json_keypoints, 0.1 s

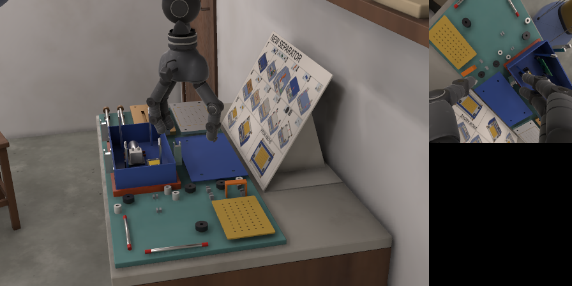R 717 -102 160, -1 0 -100, -78 62 0, 95, tips 0 -64 177, 15 54 178, -15 52 178. Base. Camera 580 -1284 650, 15 90 -41, 98 -18 -2
{"arm": {"points": [717.3, -101.7, 279.6, 761.5, -137.5, 159.3, 672.0, -66.0, 159.8], "thumb": [0.0, -64.0, 176.5], "index": [15.2, 54.2, 178.2], "middle": [-15.2, 52.0, 177.9]}, "base": [0.0, 0.0, 0.000]}

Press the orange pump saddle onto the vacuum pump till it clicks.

{"arm": {"points": [737.5, -114.1, 272.2, 768.4, -150.3, 151.9, 705.2, -77.5, 152.5], "thumb": [0.0, -55.0, 176.5], "index": [15.2, 42.2, 171.2], "middle": [-15.2, 40.0, 167.9]}}
